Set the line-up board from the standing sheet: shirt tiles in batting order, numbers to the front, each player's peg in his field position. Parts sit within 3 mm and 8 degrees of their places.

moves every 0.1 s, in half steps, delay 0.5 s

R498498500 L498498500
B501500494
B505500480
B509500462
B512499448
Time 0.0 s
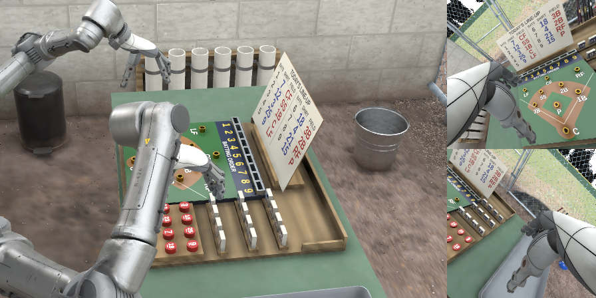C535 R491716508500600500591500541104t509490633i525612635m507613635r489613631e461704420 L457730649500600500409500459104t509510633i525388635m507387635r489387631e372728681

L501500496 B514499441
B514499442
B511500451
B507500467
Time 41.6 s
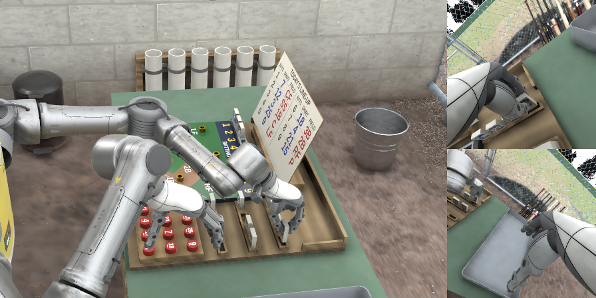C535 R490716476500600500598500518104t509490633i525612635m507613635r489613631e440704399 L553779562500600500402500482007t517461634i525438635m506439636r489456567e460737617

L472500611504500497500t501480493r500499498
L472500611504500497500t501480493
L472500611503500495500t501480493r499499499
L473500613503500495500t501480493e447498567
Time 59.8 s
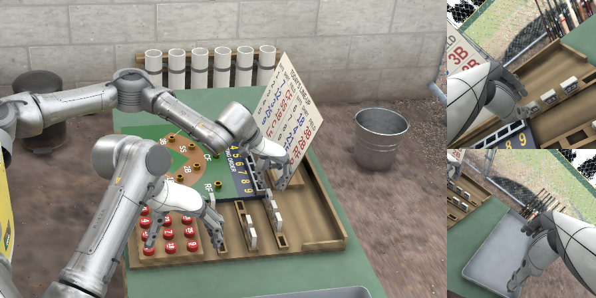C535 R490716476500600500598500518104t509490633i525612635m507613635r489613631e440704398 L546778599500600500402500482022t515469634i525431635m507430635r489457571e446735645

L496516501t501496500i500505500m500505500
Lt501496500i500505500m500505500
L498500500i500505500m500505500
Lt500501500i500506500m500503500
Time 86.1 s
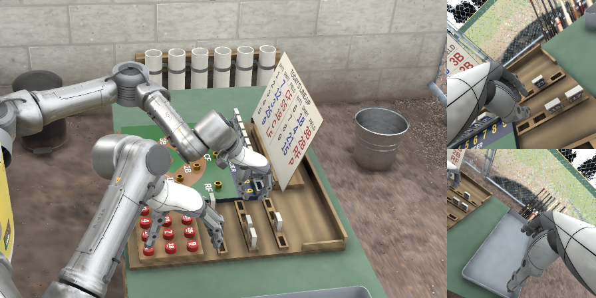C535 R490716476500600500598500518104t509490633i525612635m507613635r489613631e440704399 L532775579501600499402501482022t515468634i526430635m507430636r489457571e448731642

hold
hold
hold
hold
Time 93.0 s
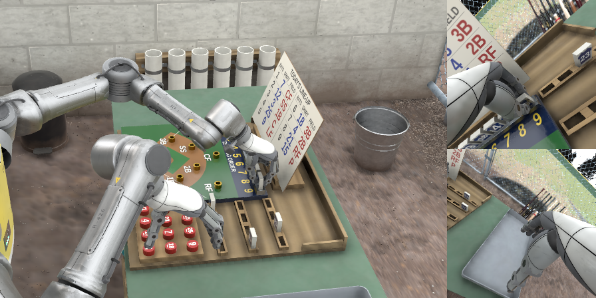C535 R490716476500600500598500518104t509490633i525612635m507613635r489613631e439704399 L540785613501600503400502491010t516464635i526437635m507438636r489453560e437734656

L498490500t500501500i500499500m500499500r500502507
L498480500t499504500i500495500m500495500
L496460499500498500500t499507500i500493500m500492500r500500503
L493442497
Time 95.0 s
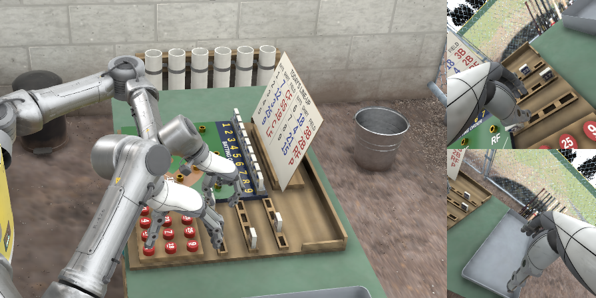C535 R491716476500600500598500518104t509490633i525612635m507613635r489613631e440704399 L510774571501600501401501484034t514474634i526424635m507424635r489457571e444728647

hold
B498500500
B489500500
B474500500
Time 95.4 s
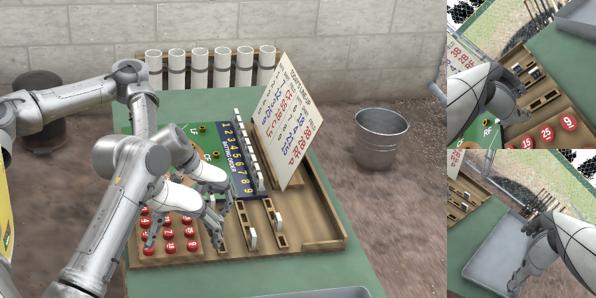C535 R490716476500600500598500518104t509490633i525612635m507613635r489613631e440704399 L506776566500600500402500482034t514474634i526424635m507424635r489457571e446729645

B459500500
B451500500
B450500500
B458500500
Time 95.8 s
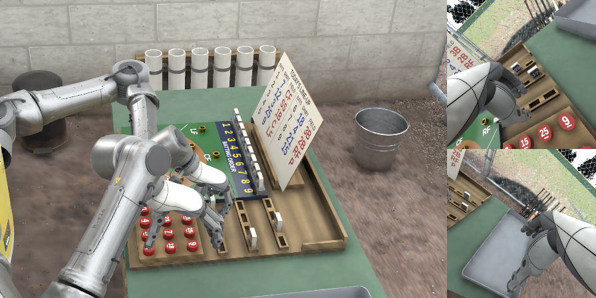C535 R490716476499600500598501518104t509490633i525612635m507613635r489613631e438704398 L505777566500600500402500482034t514474634i526424635m507424635r489457571e445729645

B473500500
B489500500
hold
hold
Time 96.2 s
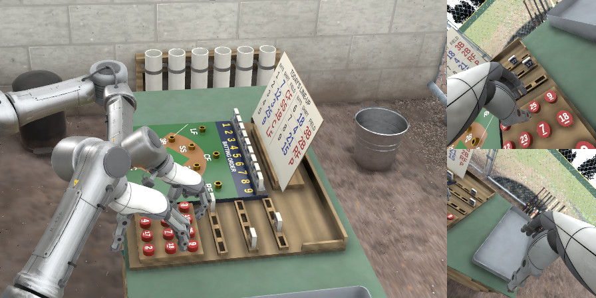C535 R469715472500600500598500518104t509490633i525612635m507613635r489613631e419704395 L485775562501600500402501482034t514474634i526424635m507424635r489457571e426729641

hold
hold
hold
hold
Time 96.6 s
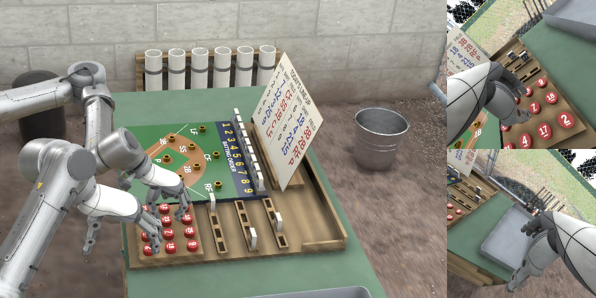C535 R464716471500600500598500518104t509490633i525612635m507613635r489613631e413704394 L479777561500600500402500482034t514474634i526424635m507424635r489457571e419729640

hold
R498498502 L498534502
L496562503
L496560503
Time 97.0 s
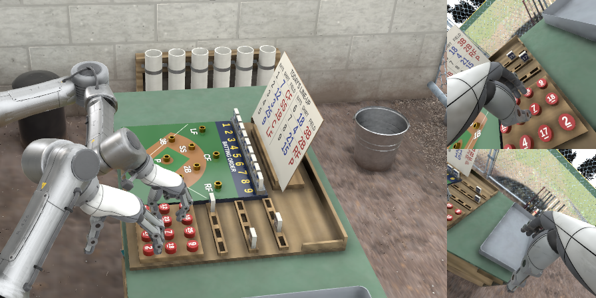C535 R463716471500600500598500518104t509490633i525612635m507613635r489613631e412704393 L479776561500600500402500482034t514474634i526424635m507424635r489457571e419729640

L498538502
L498522500
L498516500t500498500i500501500m500502500
L498510502t501495500i500504500m500505500
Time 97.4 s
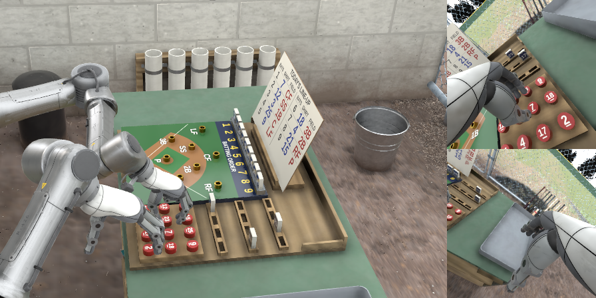C535 R463716471500600500598500518104t509490633i525612635m507613635r489613631e412704394 L479783561500600500402500482034t514474634i526424635m507424635r489457571e419733640

Lt501495500m500505500
L496500503t501495500i500504500m500505500
Lt500501500i500504500m500505500
Li500504500m500505500
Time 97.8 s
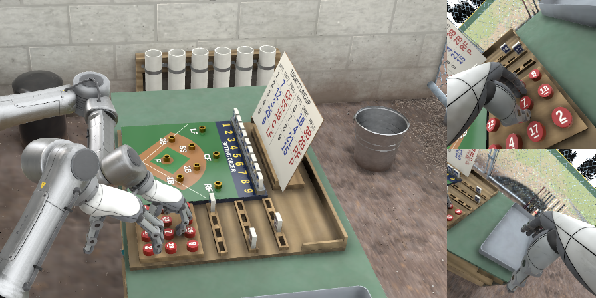C535 R463716471500600500598500518104t509490633i525612635m507613635r489613631e412704394 L479789561500600500402500482033t515474634i526425635m507424635r489457571e419738640

Lt501494499i499501500m500502499
L498496500t502483496i499503499m500503498r500500498
L498482500t503476493i499507497m500507496r500500497
L498464502t502478493i499510497m499509496r500500497e502474500
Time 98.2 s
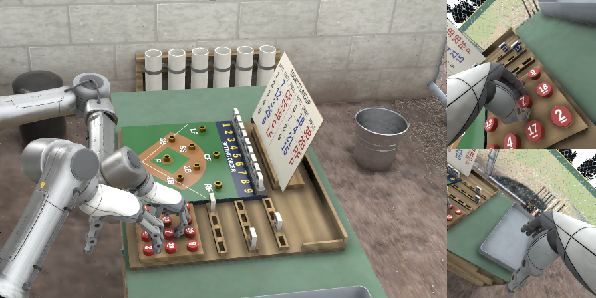C535 R463716471500600500598500518104t509490633i525612635m507613635r489613631e412704394 L479790561500600500402500482025t515471634i526429635m507430636r489457571e419738640

L502444512t502479494i498511497m499511496r500500497e499458506
L506432525t502480494r500500497
L516444554498500502500t502480494r500500497
L527466585499500504500t502480494r500499497
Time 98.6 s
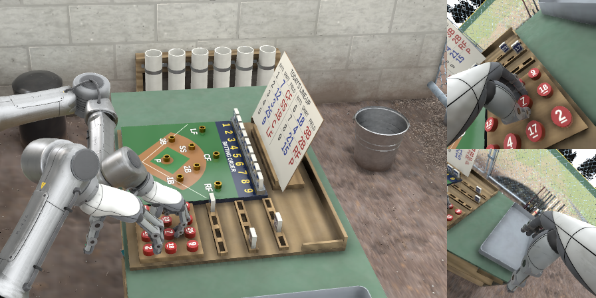C535 R463716471500600500598500518104t509490633i525612635m507613635r489613631e412704394 L479789561500600500402500482022t515468634i526429635m507430635r489456569e419738640

L534484602499500504500t501480494m500510496r500499497
L534496606499500504500t501480494r500499497
L534498604t501480494e460492541
L532500602500500502500t501480494r500499498
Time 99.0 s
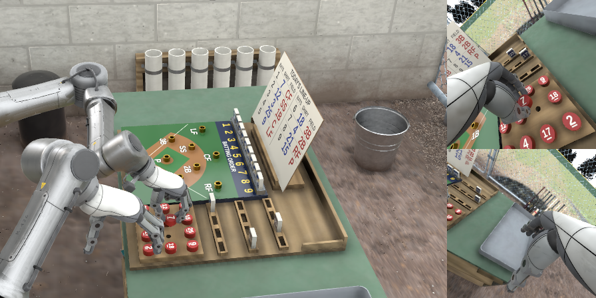C535 R463716471500600500598500518104t509490633i525612635m507613635r489613631e412704394 L481777567500600500402500482022t516468634i525429635m506431635r489456565e416729644

L532498604501500504500t501480494
L534498604499500504500t501480494r500498499
L534500604t501480494
L534500604500498502500t501480494
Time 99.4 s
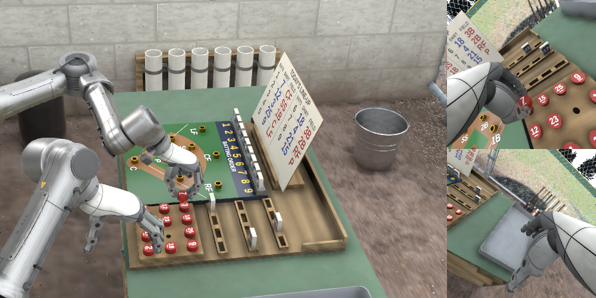C535 R463716471500600500598500518104t509490633i525612635m507613635r489613631e412704394 L488775588496600499402496482022t516468634i525429635m506431635r489455562e407727654

L534498604500498502500t501480494e491492507
L534498602500500502500t501480494
L533498600500500502500t501480494
L530502595501500504500t500480494
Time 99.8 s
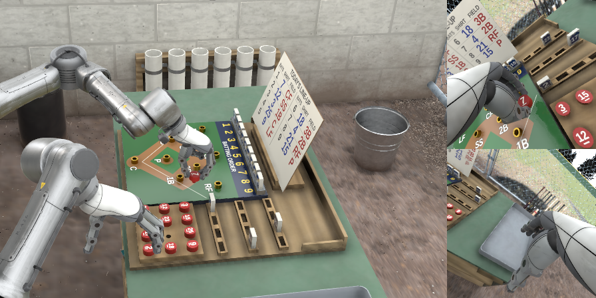C535 R463716471500600500598500518104t509490633i525612635m507613635r489613631e412705394 L496776610493600498402493483022t516468634i525429635m506431635r489453560e401727660

L529500583501500504500t500480494
L523500569500500502500t500480494
L516502554500498502500t500480494
L512506541500498502500t500480494
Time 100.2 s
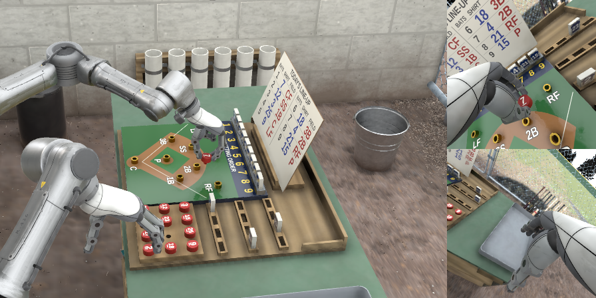C535 R463716471500600500598500518104t509490633i525612635m507613635r489613631e412704393 L503776632490600498402490482022t516468634i525429635m506431635r489453560e399726661

L508508523500500502500t500480494
L502508512t500480494
Lt500480494
L498500500t500480494
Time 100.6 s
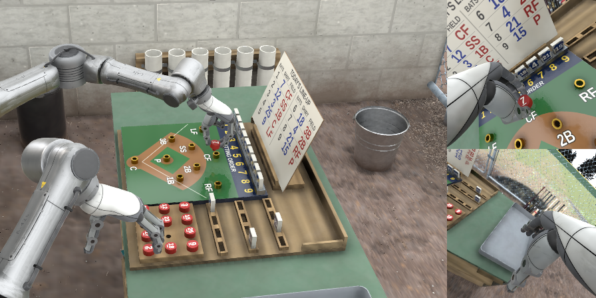C535 R463716471500600500598500518104t509490633i525612635m507613635r489613631e412704394 L508776648487599497402487482022t515468634i525429635m506431635r489453560e402727659

Lt500480494i499511497
Lt500480494
Lt499480494
Lt499480494
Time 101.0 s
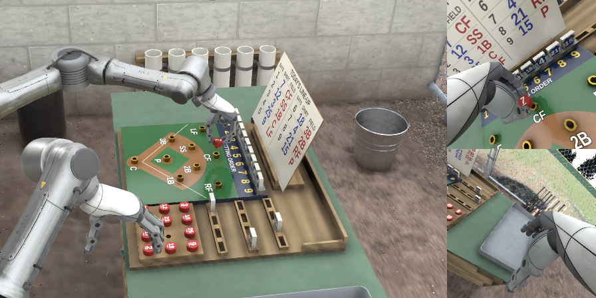C535 R463716471500600500598500518104t509490633i525612635m507613635r489613631e412704394 L510778651486599497403486483022t515468634i525429635m506431635r489453560e403728658

L498498498t499480494
L497498496t499480494
Lt499480494
Lt499480494
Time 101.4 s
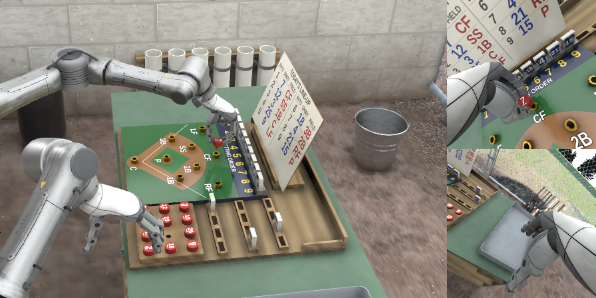C535 R463716471500600500598500518104t509490633i525612635m507613635r489613631e412704394 L510778651486599497403486482022t515468634i526430635m507431635r489453560e403728658

Lt499480494
Lt499480494
L496506501t499480494
L494520501500500498500t499480494
L494524501501500496500t499480494
L496516501t499480494
L498510500500500498500t499480494
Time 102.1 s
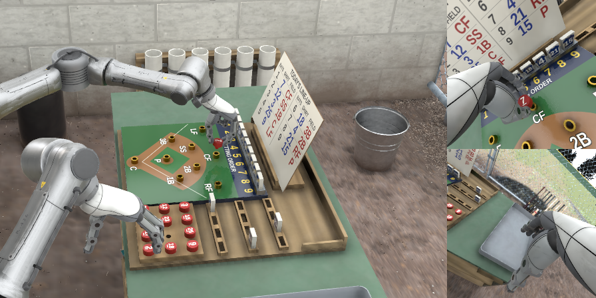C535 R463716471500600500598500518104t509490633i525612635m507613635r489613631e412704394 L510778651486599497403486482022t515468634i526430635m507431635r489453560e403728658

L498506500499500496500t499480494
L496506501500500490500t499480494
L492506499504500485500t499480494e478506517
L490510500504500483500t499480494
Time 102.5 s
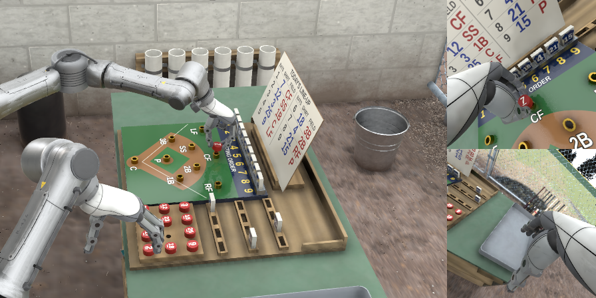C535 R463716471500600500598500518104t509490633i525612635m507613635r489613631e412704394 L509782651488599498402488482022t515468634i526430635m507431635r489453560e402730659

L492512499502500486500t499480494
L494510499500500490500t499480494
Lt499480494
Lt499480494
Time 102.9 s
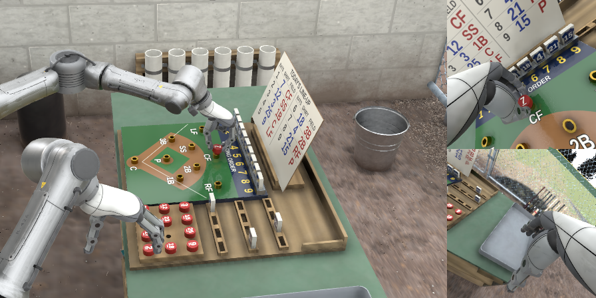C535 R463716471500600500598500518104t509490633i525612635m507613635r489613631e412704394 L509784651494600499402494482022t515468634i526430635m507431635r489453560e399731661

Lt499480494
Lt499480494
Lt499490497i499505498m500505498
L498502500t500499500i500501500m500501500
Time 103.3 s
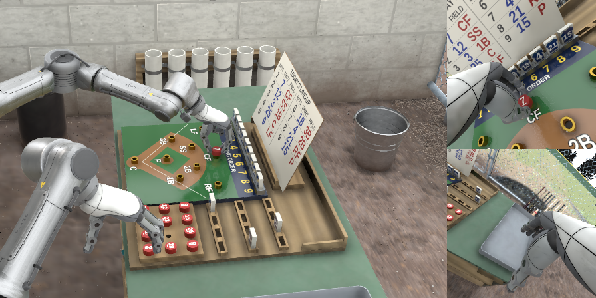C535 R463716471500600500598500518104t509490633i525612635m507613635r489613631e412704394 L509786651502600500402502482021t515468634i526430635m507431635r489453560e395733664

Lt500501500i500499500m500499500
L498500500
Lt500500499i500499500m500499500
Lt500501500i500499500m500499500
Lt499504500i500495500m500494500
Lt499505500r500502505
Lt500503500
L498490498i499500500r500501506
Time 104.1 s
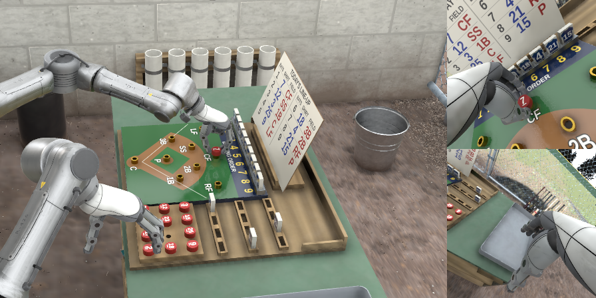C535 R463716471500600500598500518104t509490633i525612635m507613635r489613631e412704394 L509787651502600500402502482026t515471634i526428635m507430635r489453560e395733664

L498480498r500501506
L493466493r500501505
L487454478r500501503
L473458454r500501502
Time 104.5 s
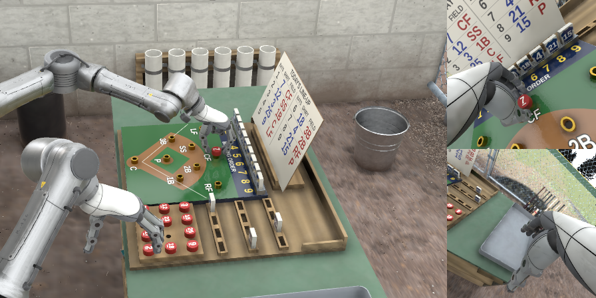C535 R463716471500600500598500518104t509490633i525612635m507613635r489613631e412704394 L509787651502600500402502482035t514475634i526423635m507424635r489455564e395733664

L458478425
L448494409e491490505
L445500401e496496503
L447500401498500502500e504498497
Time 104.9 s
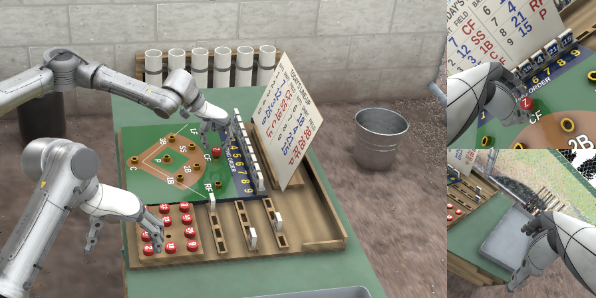C535 R463716471500600500598500518104t509490633i525612635m507613635r489613631e412704394 L508780649502600500402502482035t514475634i525424635m507424635r489456570e394730665

L447500401e509502495
L445504401
L447500401
L447504403
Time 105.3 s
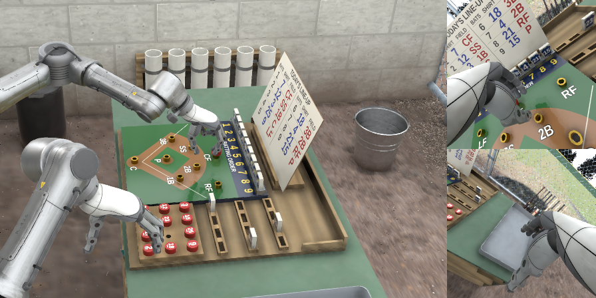C535 R463716471500600500598500518104t509490633i525612635m507613635r489613631e412704394 L498778631502600501402502482035t514475634i525424635m507424635r489457571e391728667

L447502407
L453504414501500504500
L458506425e535500475
L467512442e529506479
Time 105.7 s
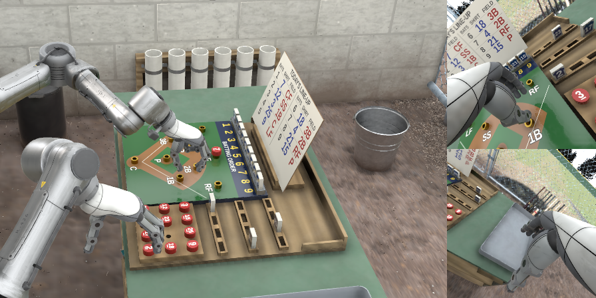C535 R463716471500600500598500518104t509490633i525612635m507613635r489613631e412704393 L487778610502600500402502482035t514475634i525424635m507424635r489457571e393729665

L478520461e522514485
L487524478
L493520491
L496510499
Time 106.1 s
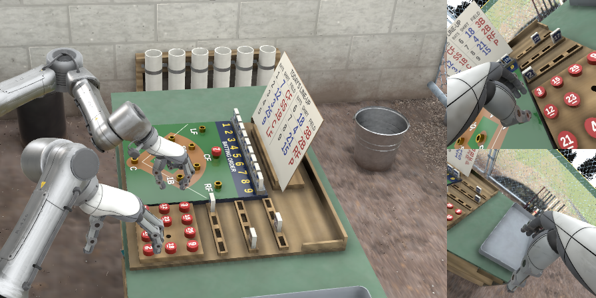C535 R463716471500600500598500518104t509490633i525612635m507613635r489613631e412704393 L477779592501600501402501482035t514475634i525424635m507424635r489457571e399731661

hold
hold
L498498500
hold
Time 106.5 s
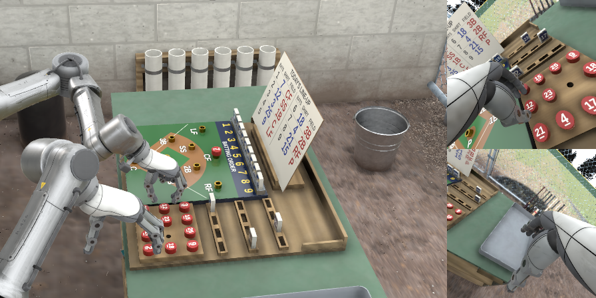C535 R463716471500600500598500518104t509490633i525612635m507613635r489613631e412704394 L474784586500600500402500482035t514475634i525424635m507424635r489457571e402733659

L498506500
L498518502
L496524503498500500500
L496520501
L498514500t501497500i500503500m500503500
Lt501495500i500505500m500505500
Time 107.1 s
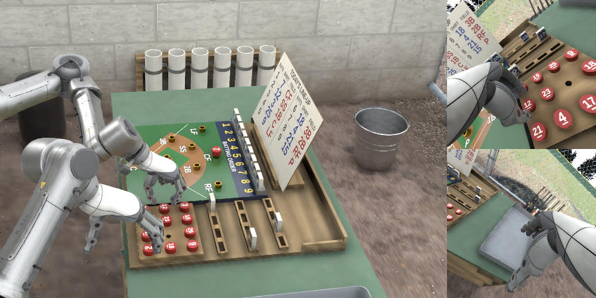C535 R463716471500600500598500518104t509490633i525612635m507613635r489613631e412704394 L474784586500600500402500482035t514475634i525424635m507424635r489457571e402734659

L498502500i500505500m500505500
Lt501496500i500505500m500505500
Lt500501500i500505500m500505500
Lt500497499i500502499m500501499
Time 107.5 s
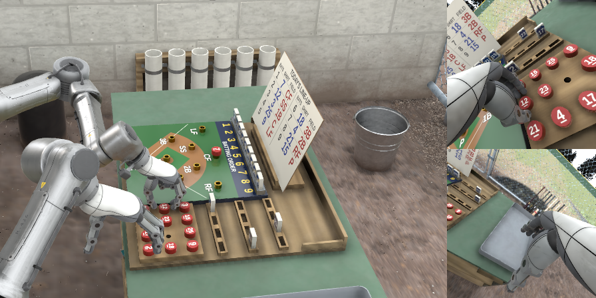C535 R463716471500600500598500518104t509490633i525612635m507613635r489613631e412704394 L474789586500600500402500482035t514475634i525424635m507424635r489457571e402737659

Lt501488497i499504498m500504498r500499498
L496490501t502480494i499507497m500507496r500500497
L498472500t502479494i499509498m500509497r500500497
L499450508t501480494i499510497r500500497
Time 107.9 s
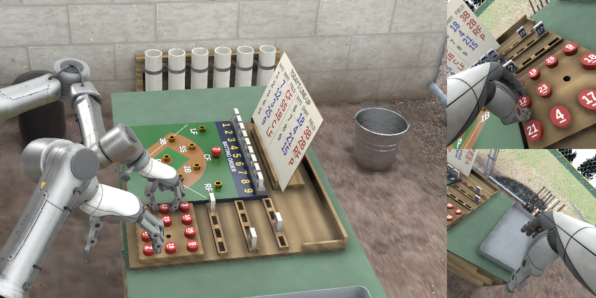C535 R463716471500600500598500518104t509490633i525612635m507613635r489613631e412704394 L474790586500600500402500482025t515471634i526430636m507430636r489457571e402738659

L503430518t501481494r500500497
L509434543500500502500t501482495i498511497m499510496r500500497
L516458579501500504500t501481494r500500497e460462530
L522480606499500504500t501481494i498510497r500499497e447470536
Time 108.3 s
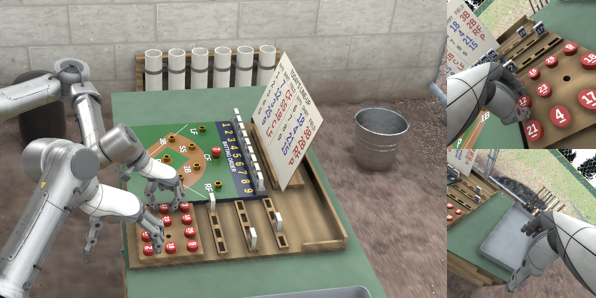C535 R463716471500600500598500518104t509490633i525612635m507613635r489613631e412704394 L474789586500600499402500482022t515469633i526430635m507430635r489456569e402736659

L523492614499500504500t501481494r500499497
L523498614499500504500t501481494r500499497
L523500614499500504500t501481494
L525500613501500504500t501481494r500499499
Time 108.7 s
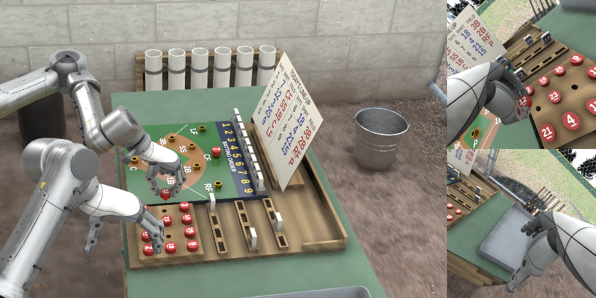C535 R463716471500600500598500518104t509490633i525612635m507613635r489613631e412704394 L476776592499600500402499482022t515469634i526430635m506431635r489456565e397728663

L525500612501500504500t501481494r499498499
L523500610501500504500t501481494
L522500608501500504500t501481494e494496503
L521500598501500504500t501481494e500496500
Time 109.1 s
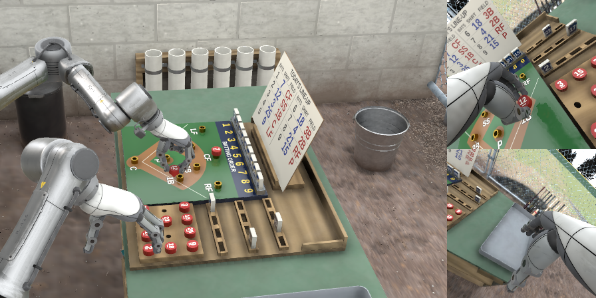C535 R463716471500600500598500518104t509490633i525612635m507613635r489613631e412704394 L481775616495600499402495482022t515469634i526430635m506431635r489455561e386725669

L519498582501498504500t501481494e506500497
L514502567501498504500t501481494e509502495
L510506551501500504500t501481494
L507508535500500502500t501481494
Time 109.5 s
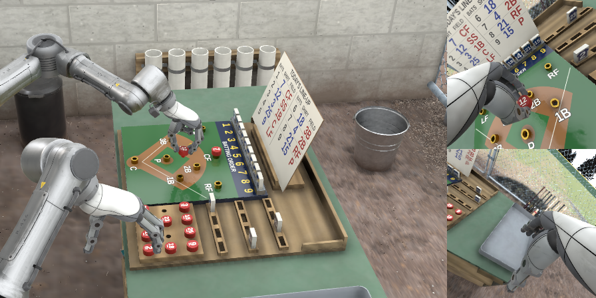C535 R463716471500600500598500518104t509490633i525612635m507613635r489613631e412704394 L486776640491600498402491483022t515469634i526430635m506431635r489453560e382724671

L503506520500500502500t501481494
L499506508t501481494
Lt500481494
Lt500481494
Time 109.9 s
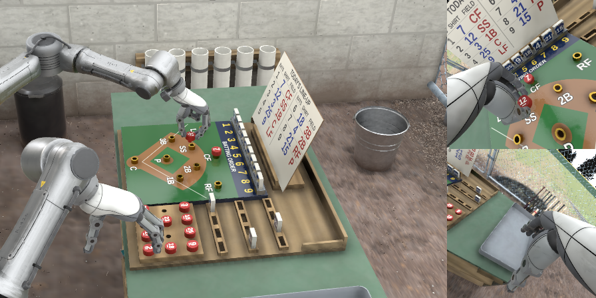C535 R463716471500600500598500518104t509490633i525612635m507613635r489613631e412704393 L490776657488599497402487482022t515469634i526430635m506431635r488453560e383724671

Lt500481494
Lt500481494
L498506498t500481494
L498520498500500498500t500481494
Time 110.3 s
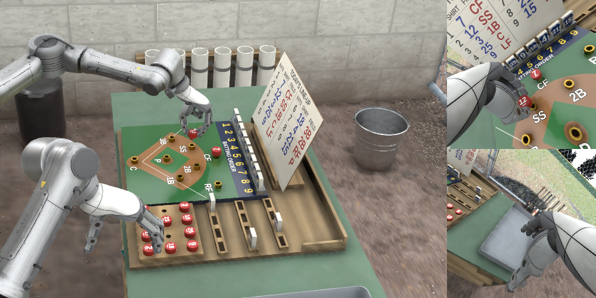C535 R463716471500600500598500518104t509490633i525612635m507613635r489613631e412704394 L491778661486599497403486483022t515469634i526430635m506431635r488453560e384725670

L498524498t500481495
L498518498t500481495
L498510498500502498500t500481494m500509497
L498506498499502494500t500481494
L496504501500500490500t500481494
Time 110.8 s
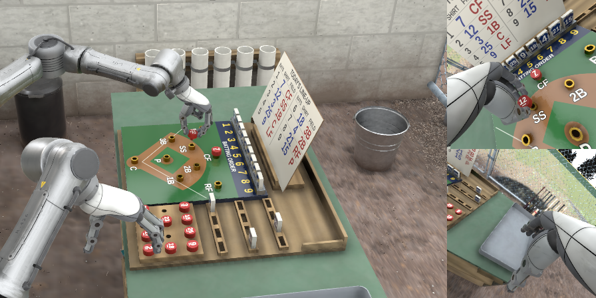C535 R463716471500600500598500518104t509490633i525612635m507613635r489613631e412704394 L491779661486599497403486483022t515469634i526430635m506431635r488453560e384726670

L494508499502498486500t500481494
L492510499504500483500t500481494
L492512499504500485500t500481494
L494510499500500490500t500481494
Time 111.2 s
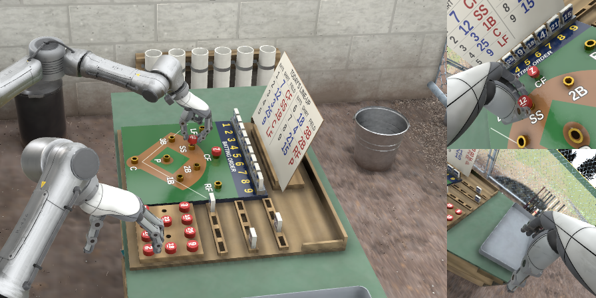C535 R463716471500600500598500518104t509490633i525612635m507613635r489613631e412704394 L491783660488599497402487483022t515469634i526430635m506431635r488453560e383727671

Lt500481494
Lt500481494
Lt500481494
Lt499481494
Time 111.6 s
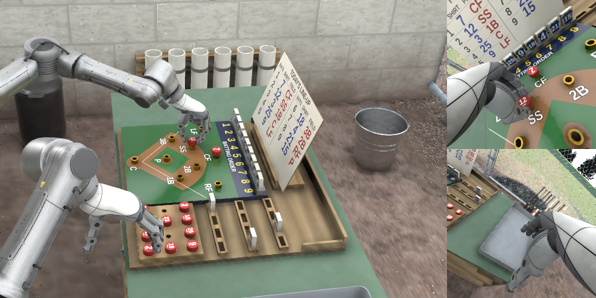C535 R463716471500600500598500518104t509490633i525612635m507613635r489613631e412704394 L490785660498600499401498483022t515469634i526431635m506431635r488453560e378729674

Lt500490497i499505498m500504498
Lt500501500i500501500m500501500
Li500499500m500499500
hold
Lt500500499i500499500m500499500
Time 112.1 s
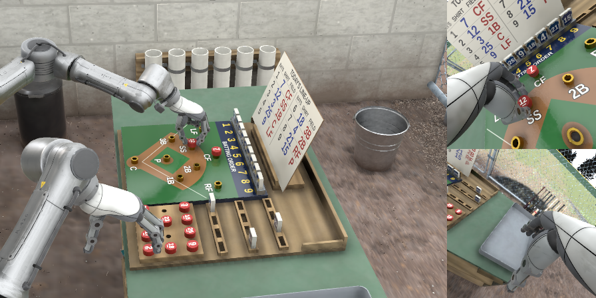C535 R463716471500600500598500518104t509490633i525612635m507613635r489613631e412704394 L490786660501600499401501483022t515469634i526430635m506431635r488453560e377730674

Lt500501500i500499500m500499500
Lt499504500i500495500m500495500
Li500496500
Lt500502500m500496500r500501503
L498492498r501503507
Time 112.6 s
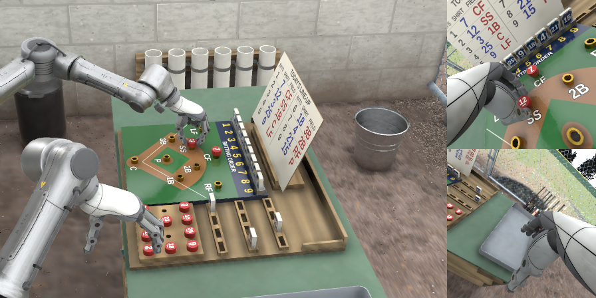C535 R463716471500600500598500518104t509490633i525612635m507613635r489613631e412704394 L490786660501600499401501483026t515471634i526429635m506429635r488453560e377730674

L498480498r501503507
L497466490m501500500r500502506
L496452476r500500504
L496456448r500500503
L496476418i500499500e526490488
